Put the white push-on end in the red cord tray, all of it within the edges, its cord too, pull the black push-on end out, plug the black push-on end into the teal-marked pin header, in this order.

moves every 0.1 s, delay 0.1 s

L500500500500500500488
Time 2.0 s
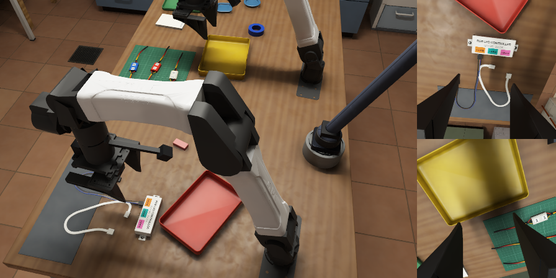C551 R502665485502600498473499404075 L461663343502600500472501404075

L495505496500499500500
L488514490500498501473
L479526482500496502500
L473536476500495502490
L473542476500495501500
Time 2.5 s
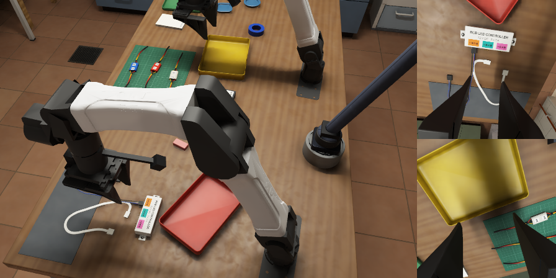C551 R502665485502600498473499404075 L454671337498600501477500403034

L477542479500496501496
L484537485
L490529489499498500500
L495520493
L499513495
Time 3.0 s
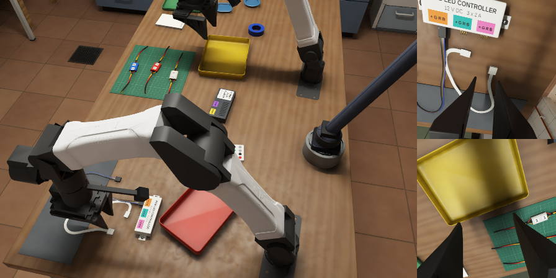C551 R502665485502600498474499404075 L446684331495600501481500402030

L501508497
hold
hold
L502509496
L503513494
L503516493499500497500
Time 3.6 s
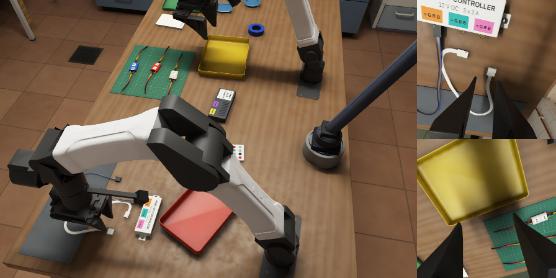C551 R502665485502600498473499404075 L446686330495600501481500402030

L503516493
L502514494
L502512496
L501511497
L501511497
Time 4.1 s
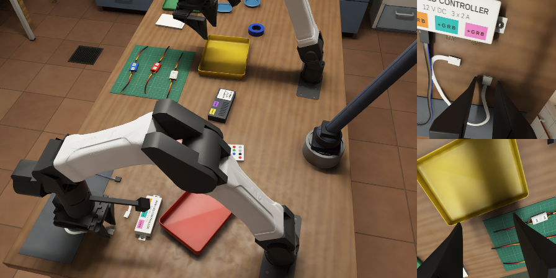C551 R502665485502600498473499404075 L446691329497600500481500402030

L501510497
L502510498
L502509498500500498470
hold
hold
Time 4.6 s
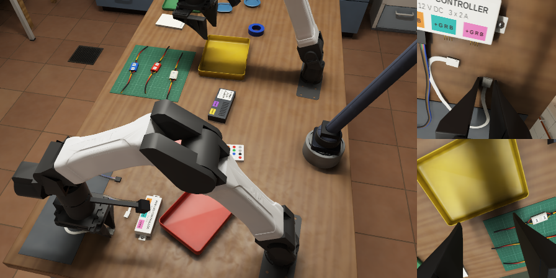C551 R502665485502600498473499404075 L446691329497600501481500402012

hold
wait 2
L502496499499503499500
L501481501500507501500
L500460501500511503500
L498443503500515506500
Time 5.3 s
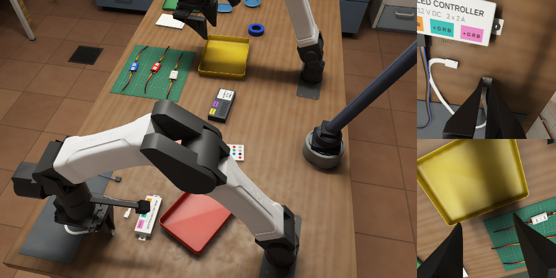C551 R502665485502600498473499404075 L448687329498600500474500403012

L497432506500520509500
L499430508500523510500
L502434508499525510500
L504438507499526510500
L504441507498527512500
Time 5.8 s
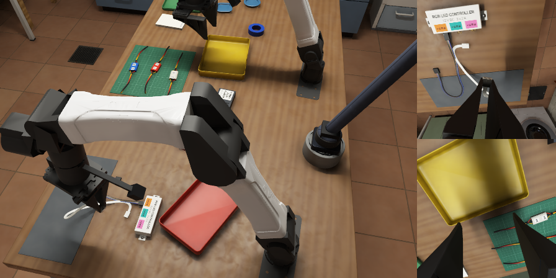C551 R502665485502600498473499404075 L447660332486599503444495417012

L504440507498527514500
L504439508498527518500
L504438507498527520500
L506439507497527521500
L509441507496526521500
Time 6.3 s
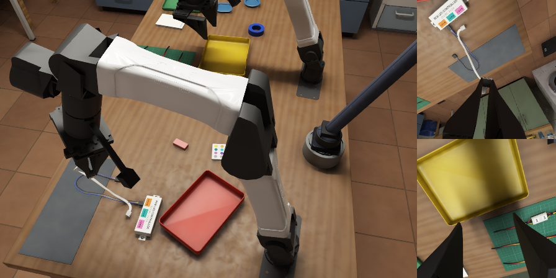C551 R502665485502600498473499404075 L448633335464593510417474450012

L518448507494526519500
L527455507494526517500
L541469506494524513500
L552482505494522509500
L559493505495521507500
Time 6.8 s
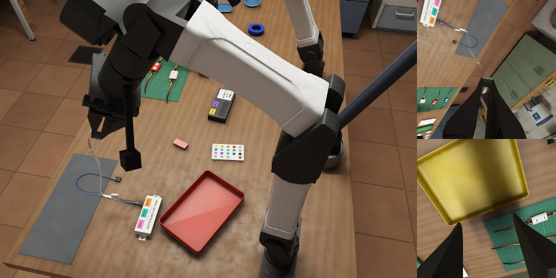C551 R502665485502600498473499404075 L461613338447583521415448490012

L560498504497519506500
L561501503500518506500
L559501503502518507500
L554502503503517506500
L547503503504515504500
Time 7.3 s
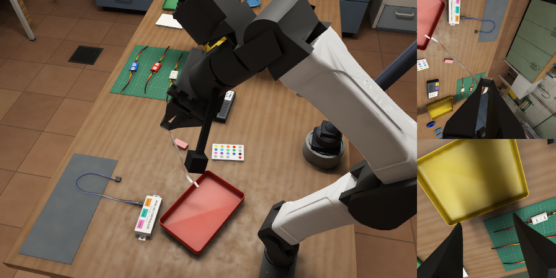C551 R502665485502600498473499404075 L490611341447576538423438517012

L535503501504510502500
L524503499504507502500
L514501498
hold
L501502499
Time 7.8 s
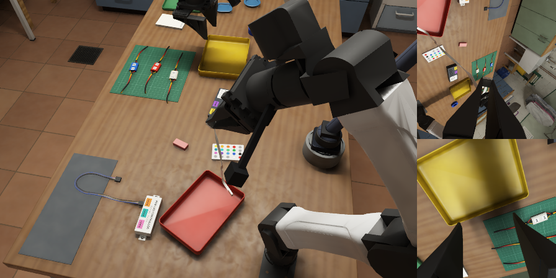C551 R502665485502600498473499404075 L503612342451571551429434524012

hold
hold
hold
hold
hold
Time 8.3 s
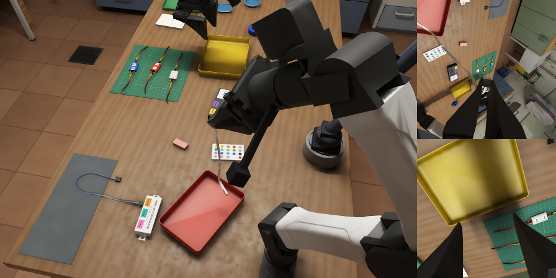C551 R502665485502600498473499404075 L503612342451571550429434524012

hold
hold
hold
hold
hold
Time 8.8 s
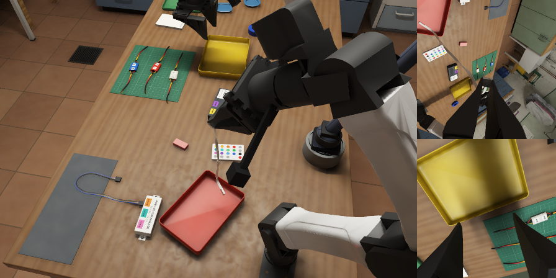C551 R502665485502600498473499404075 L503612342451571550429434524012

hold
hold
hold
hold
hold
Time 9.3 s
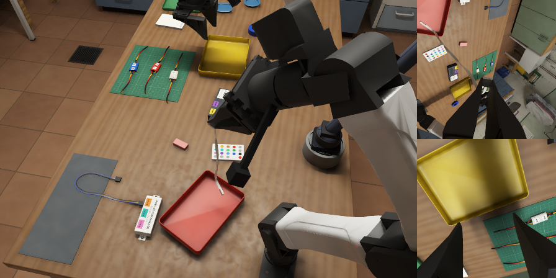C551 R502665485502600498473499404075 L503612342451571550429434524012

L500510499498499497500
L501520499496498494500
L501531498493498492500
L499537496490498490500
L493542488486495489500
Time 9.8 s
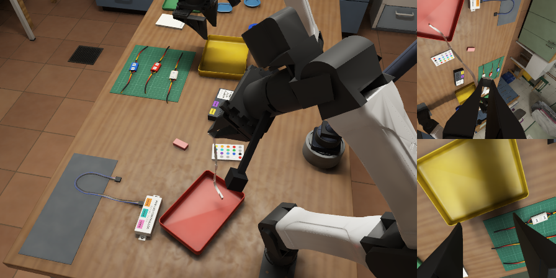C551 R502665485502600498473499404075 L503622342457579543423443528012

L486542480484492488500
L480541473485488488500
L478537469489485489500
L482534472495479490500
L488533476500473490500
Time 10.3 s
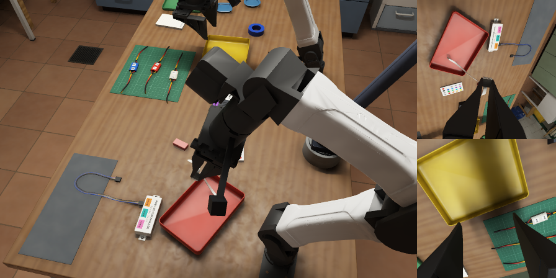C551 R502665485502600498473499404075 L494640329465592516409463516012

L497530482504469491500
L503525486506467491500
L506523490507466492500
L507523492507466492500
L509523495507466493500
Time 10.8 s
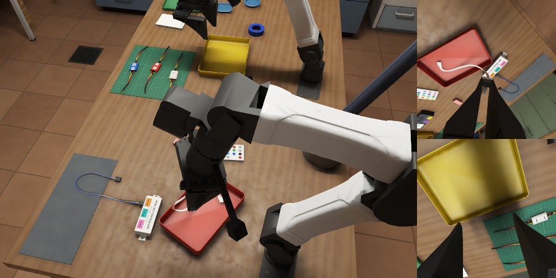C551 R502665485502600498473499404075 L496653322473596507412478457012

L510521499507465493500
L511520503507465493500
L512520507507465493500
L513520511507465494500
L514520514507464494500
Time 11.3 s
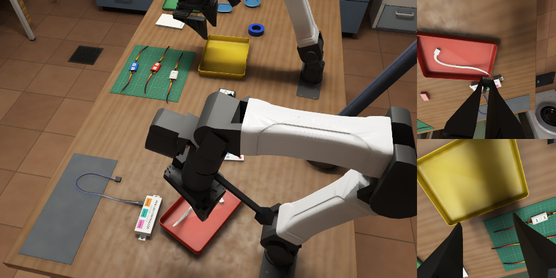C551 R502665485502600498473499404075 L501661324479598505445492417012

L514521517507464494500
L514521519506465494500
L514522520505466494500
L513523522505466494500
L512525524504465493500
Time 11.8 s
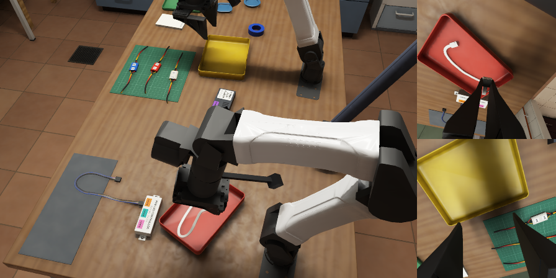C551 R502665485502600498473499404075 L508672335487599505509506401012

L511526526503465493500
L511527526502465493500
L511527524501466493500
L509526520500469494500
L506524515500474496500
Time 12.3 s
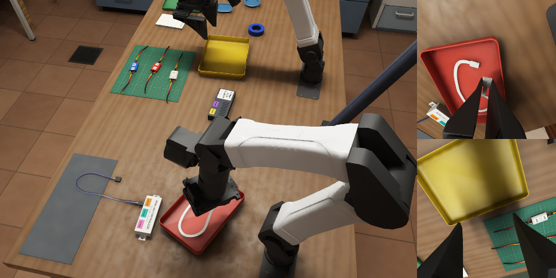C551 R502665485502600498473499404075 L512684347495600503561505421012

L504520510499480497500
L503516505499486498500
L502512502
L502509500
L501506500
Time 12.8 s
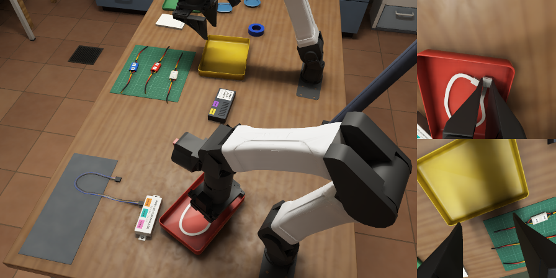C551 R502665485502600498473499404075 L513689349497600502573504432012

hold
hold
L500500500500500500500
hold
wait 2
L500500500500500500511
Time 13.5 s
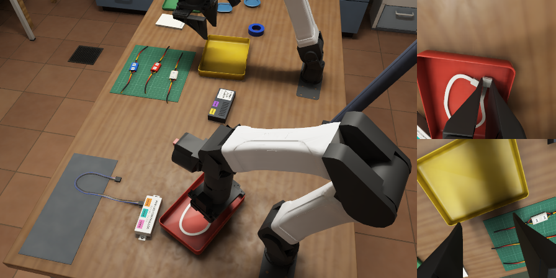C551 R502665485502600498473499404075 L513689349497600502573504432012

hold
hold
hold
L500496500
L500486500499499500500
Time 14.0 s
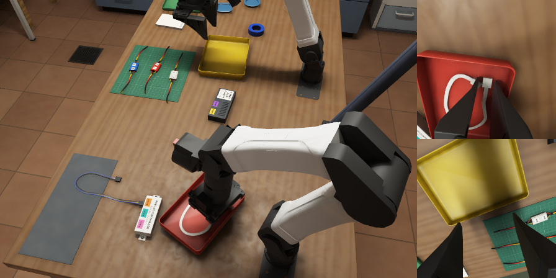C551 R502665485502600498473499404075 L513689349497600502573504432023

L493475501499503500500
L475470502500512500500
L459474502500521500500
L448485501500526499500
L444494500500529499500
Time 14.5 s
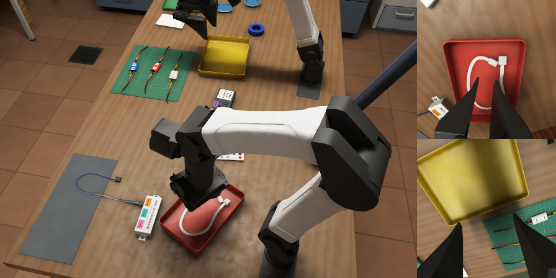C551 R502665485502600498474499404075 L500678349498600502555502417023

L442500500499531498500
L440501500499532499500
L439501500500531499500
L443505498500529498500
L452515498499526498500
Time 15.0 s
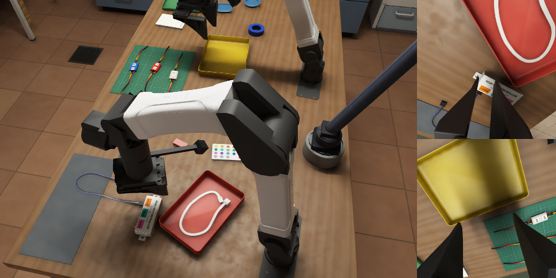C551 R502665485502600498473499404075 L471678349500600501506501400023

L463522498499522498500
L475522499499516498500
L483517499499510499500
hold
hold
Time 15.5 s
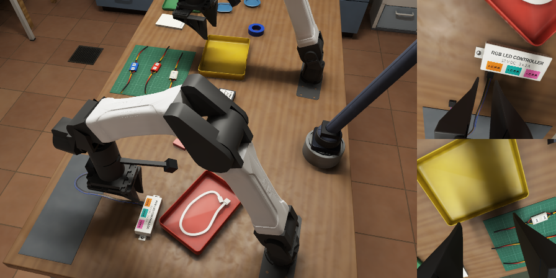C551 R502665485502600498473499404075 L460686348502600500482500402023

hold
L498506497
L500511494500501500500
L503514493
L505514494
L503511496
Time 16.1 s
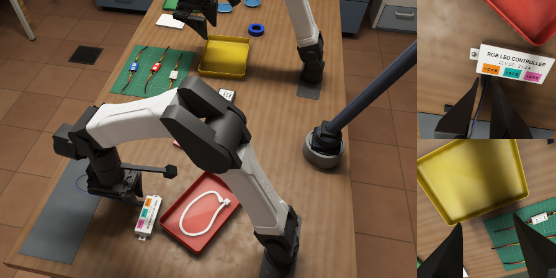C551 R502665485502600498473499404075 L461690347502600500481500402023

L501508497500500499500
L500506498
L501507498
L501509498
L502510498
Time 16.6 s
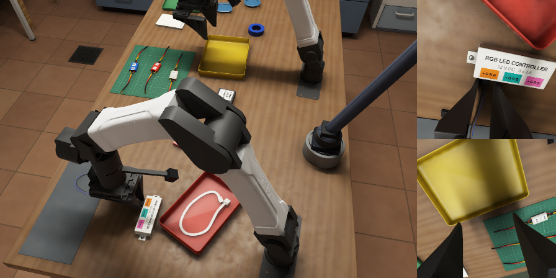C551 R502665485502600498473499404075 L461691347502600500481500402023

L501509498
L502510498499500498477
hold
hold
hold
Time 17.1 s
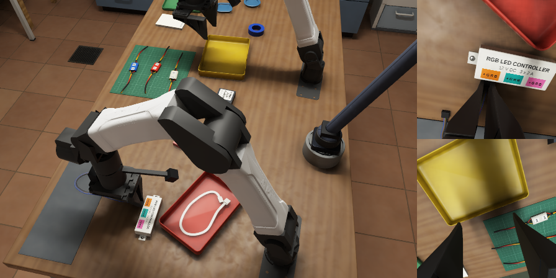C551 R502665485502600498473499404075 L460691347501600500481501402009

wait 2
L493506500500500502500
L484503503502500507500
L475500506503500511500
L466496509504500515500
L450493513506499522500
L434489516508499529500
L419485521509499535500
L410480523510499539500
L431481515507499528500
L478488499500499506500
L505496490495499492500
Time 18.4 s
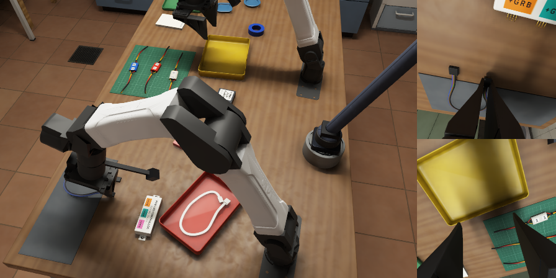C551 R502665485502600498473499404075 L440686351472596507482502402009

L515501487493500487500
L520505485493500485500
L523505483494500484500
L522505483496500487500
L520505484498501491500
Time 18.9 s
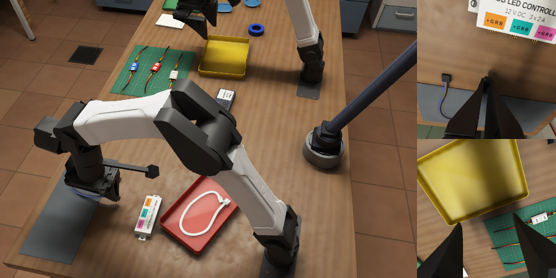C551 R502665485502600498473499404075 L450687345495600498482497402009

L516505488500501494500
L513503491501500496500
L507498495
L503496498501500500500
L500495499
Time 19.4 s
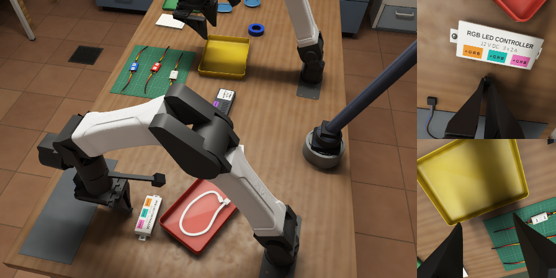C551 R502665485502600498473499404075 L455689342502600498481498402009

hold
hold
L501498499502500502500
L503501498503500502500
L505502497
L504501497
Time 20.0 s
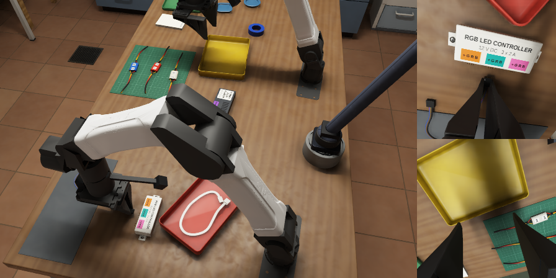C551 R502665485502600498473499404075 L456691341501600500481500402009

L502500498
hold
L500497499
hold
L501497499502500500500
L506497498
L512497497500500498500
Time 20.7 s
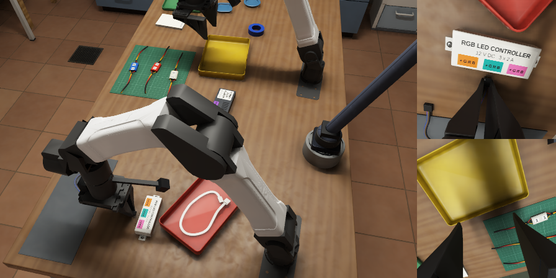C551 R502665485502600498473499404075 L457691340502600501482501402009

L519497496499501495500
L528496493498500491500
L541495490496500484500
L555492487493500477500
L569488483492500470500
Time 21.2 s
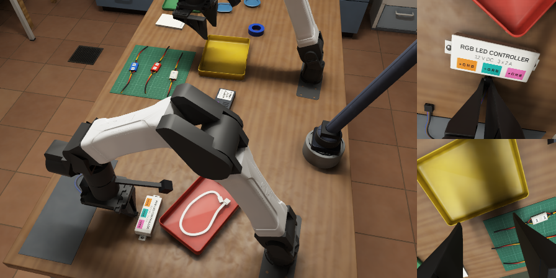C551 R502665485502600498473499404075 L459691340501600500482501402009

L582484480491500464500
L594480477489500458500
L603476475488500453500
L605475474488500452500
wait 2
L607474474487501452500
L608473474486501451500
L608473474
L609473473
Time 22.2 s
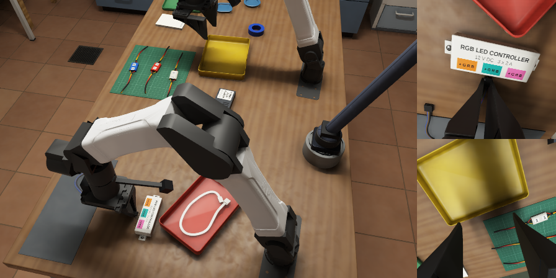C551 R502665485502600498473499404075 L459691340501600500481500402009

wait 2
L609473475489500450500
L610473475491499449500
hold
L610473477490500449500
hold
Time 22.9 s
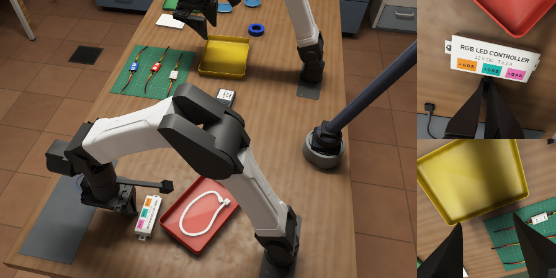C551 R502665485502600498473499404075 L459691340501600501481501402009

L610473475
hold
hold
L610473474487500450500
L609473473485501450500
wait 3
L610473474489500449500
L610473475491499449500
hold
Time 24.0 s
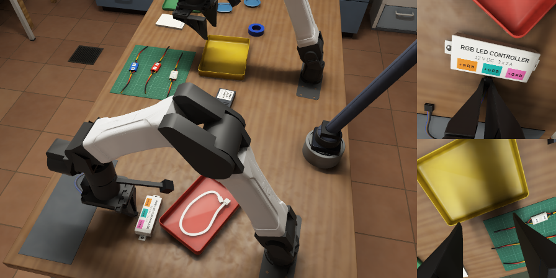C551 R502665485502600498473499404075 L459691340500600501482501402009

hold
hold
L594480479491500456500
L578486482492500464500
L562493485494500471500
L547499488495500478500
L537502492496500483500
L527505493497500487500
L518508495498500491500
L511510497499500494500
L509510497499500495500
L510510498
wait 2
L503505499499500495500
L497500501
L496499502
